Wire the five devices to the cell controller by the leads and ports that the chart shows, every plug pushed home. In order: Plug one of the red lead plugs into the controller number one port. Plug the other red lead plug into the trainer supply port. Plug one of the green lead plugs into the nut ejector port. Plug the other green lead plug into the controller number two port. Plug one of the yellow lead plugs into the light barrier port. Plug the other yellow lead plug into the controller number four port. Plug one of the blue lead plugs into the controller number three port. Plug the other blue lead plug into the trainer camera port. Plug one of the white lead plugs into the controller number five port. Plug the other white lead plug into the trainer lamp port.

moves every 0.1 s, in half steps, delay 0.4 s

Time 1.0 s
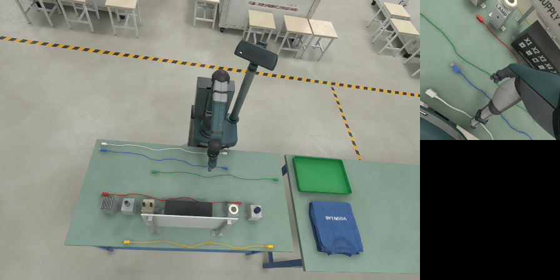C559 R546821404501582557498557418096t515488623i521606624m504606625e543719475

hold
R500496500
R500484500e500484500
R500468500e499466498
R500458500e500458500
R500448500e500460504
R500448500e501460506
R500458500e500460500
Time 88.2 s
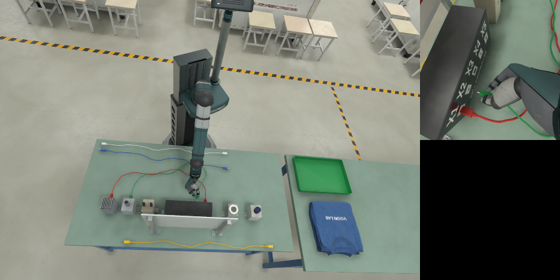C559 R525841351553562443426567504003t516534624i516559625m507546562e522723440

R498500490
R500500492
R500500494
R500498494
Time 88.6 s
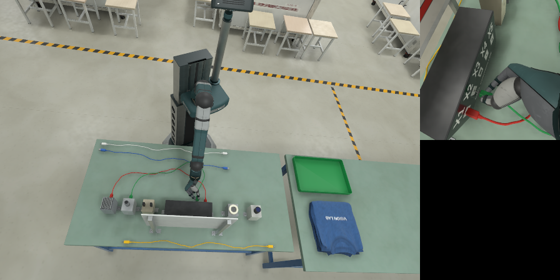C559 R525841347554562443426567503003t516534624i516559625m507546562e522725439

Rt502521493i504480492m500499501
Rt503524491i504476490
Rt504527489i505473488
Rt504529487i503469484
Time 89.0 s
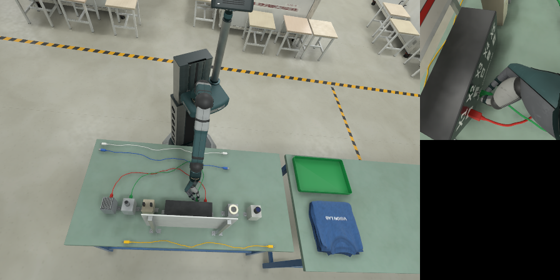C559 R524840346554562443426567503003t515535624i516559625m507546562e522726438

Rt505533483i505464480
R504498492i507465481
R505498488
R505496482t505533484
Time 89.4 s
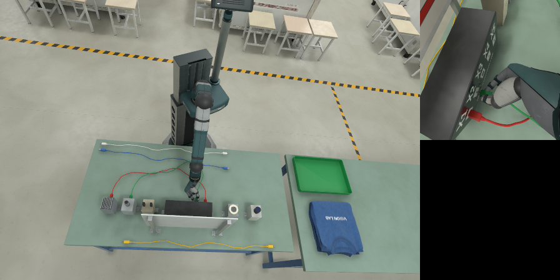C559 R524840346554562443426567503001t516536624i516559626m507545563e522726438

R505496482
R505496480
R505496476
R505496478
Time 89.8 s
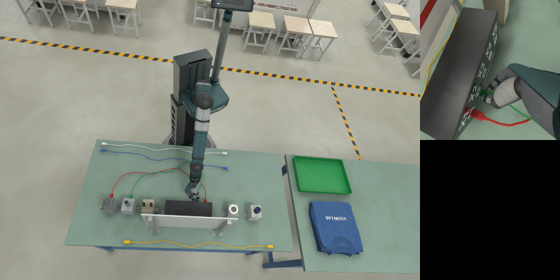C559 R525840345554562443426567503001t516537624i516559626m507545563e522726438

R503498484
Rt504533483
hold
hold
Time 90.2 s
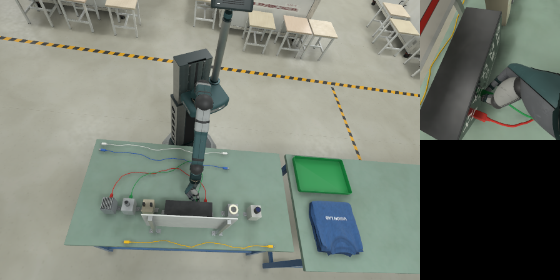C559 R525840343554562443426567504000t515537624i516560626m507545563e522727437

R502498490t503517494i504481493
R502500494t501500500i500499500
R500500496t500498500i499502500
R500502500t500496500i498503500
R500502502t501489500i500509499m500500502
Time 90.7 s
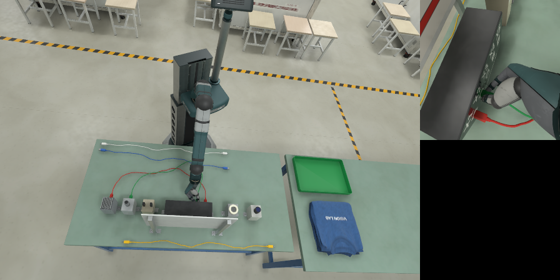C559 R525840343554562443426567504000t514537624i516560626m507545563e522728437

R498496506t501487500i500509499m500500504
R487478515500502500500t501491500i500505499m500499504
R479464525500504500500t500497500m500498508
R477458527500504500500i500499500m500499507
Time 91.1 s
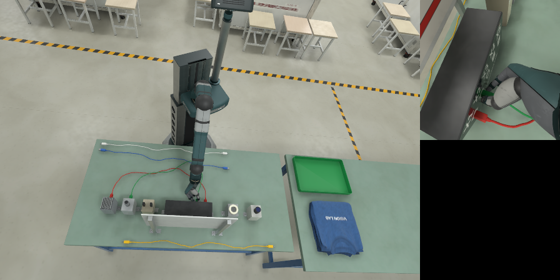C559 R525840343554562443426567503006t514533624i515563626m507545563e522727437

R479464523500504500500m500500506
R485476515m500500502
R492488508500502500500m500500501
hold
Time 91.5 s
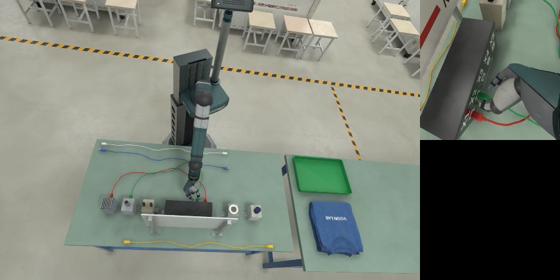C559 R522835346553562441426567504018t515523624i515570625m507543570e521723440

hold
hold
R523486521498486506500
R546470546495470512500
